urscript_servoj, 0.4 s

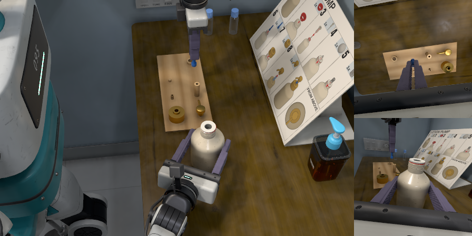R joints 32 32 -77 95 -127 -5 -12, 455 85 71, 45 87 -17, 89 -46 -1, 79. L joints 97 63 -110 100 -90 76 -143, 453 352 114, 1 1 -100, 0 -100 -1, 8. Torso joints 359. Base. Camera 326 -552 926, 5 64 -76, 99 -11 -2
servoj([0.5626, 0.5670, -1.3389, 1.6634, -2.2198, -0.0864, -0.2123]) # right
rq_move(97) # right
servoj([1.6979, 1.0986, -1.9263, 1.7530, -1.5660, 1.3225, -2.4961]) # left
rq_move(239) # left
set_torso([0.359])
set_base([0.000, 0.000, 0.0000])

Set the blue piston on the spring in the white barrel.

servoj([0.5584, 0.5683, -1.3267, 1.6731, -2.2185, -0.0714, -0.2155]) # right
rq_move(110) # right
servoj([1.7783, 0.9308, -1.8959, 1.8333, -1.4944, 1.3893, -2.2655]) # left
rq_move(240) # left
set_torso([0.356])
set_base([0.000, 0.000, 0.0004])
